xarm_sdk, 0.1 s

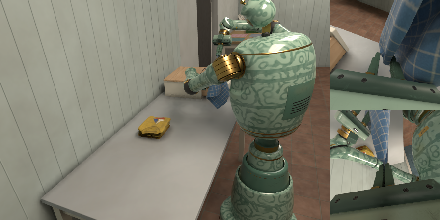R 435 -27 1174, -32 59 -74, -88 -48 0, 2. L 457 -36 922, -55 -61 -57, -73 68 -2, 26. Base. Camera -762 970 1558, 81 -40 -43, -48 -87 -9
right.set_servo_cartesian([435.1, -26.8, 1174.1, -180.0, 42.0, -61.4])
right.set_gripper_position(17)
left.set_servo_cartesian([456.7, -35.7, 921.8, -177.8, -55.1, -134.8])
left.set_gripper_position(200)
base.move(0.0, 0.0, 0.0)

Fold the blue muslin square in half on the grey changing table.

right.set_servo_cartesian([435.2, -26.7, 1174.2, -180.0, 42.0, -61.5])
right.set_gripper_position(40)
left.set_servo_cartesian([455.3, -36.8, 920.8, -177.8, -55.0, -134.8])
